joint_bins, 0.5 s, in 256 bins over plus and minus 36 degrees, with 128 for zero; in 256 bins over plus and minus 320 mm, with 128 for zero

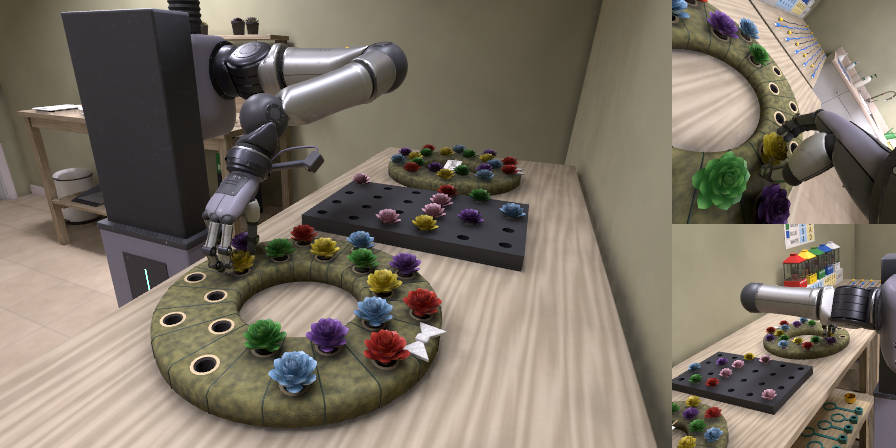R joints 120 82 -108 120 111 -44 -31, -296 -365 915, 0 0 -100, -100 3 0, 45, tips 12 10 104, 21 69 105, 5 68 105, -9 36 48. Torso joints 768. Base. Camera -698 -695 1177, 84 38 -39, 41 -91 1

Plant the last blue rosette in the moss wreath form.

117 121 116 131 108 109 138 188 128 126 128 128 130 128 128 130 128 128 127 130 128 128 128 128
